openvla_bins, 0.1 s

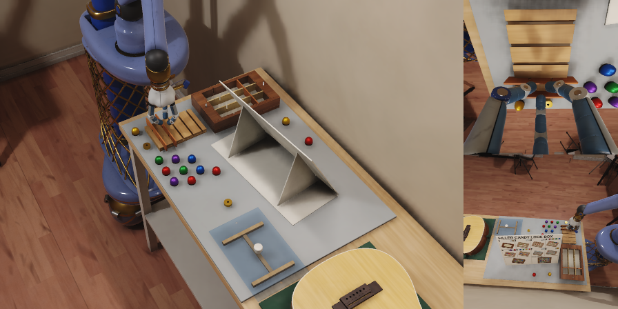R -225 -118 1957, 1 68 74, 2 74 -68, 17, tips 0 -17 147, 15 8 147, -14 8 146. Base. Camera 1441, 0 -68 -73

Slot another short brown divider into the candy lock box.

128 128 128 128 128 128 31 128 128 128 128 128 128 128 128 128 128 128 128
